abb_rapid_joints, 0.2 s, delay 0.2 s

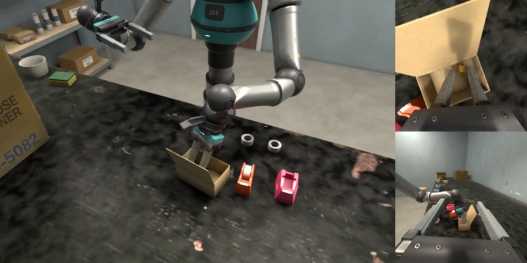R joints 9 33 12 121 -70 73 -43, 366 -103 329, 28 96 -7, 96 -28 -5, 80. L joints 29 24 -32 94 -144 85 7, 476 115 35, 30 -19 -93, -43 -90 5, 31. Torso joints 260. Camera 919 347 623, -67 -33 -66, -43 90 -1
T_ROB_R: MoveAbsJ [8.7,32.8,11.6,121.0,-70.5,72.9,-42.6], vmax, fine, tool0;
T_ROB_R: g_MoveTo 80.0;
T_ROB_L: MoveAbsJ [29.4,24.4,-32.3,93.7,-143.8,85.1,7.3], vmax, fine, tool0;
T_ROB_L: g_MoveTo 31.0;
Set_torso [259.8];

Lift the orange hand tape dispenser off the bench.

T_ROB_R: MoveAbsJ [8.6,32.8,11.7,121.1,-70.5,73.0,-42.7], vmax, fine, tool0;
T_ROB_L: MoveAbsJ [29.1,27.6,-28.1,105.2,-141.1,94.8,11.3], vmax, fine, tool0;
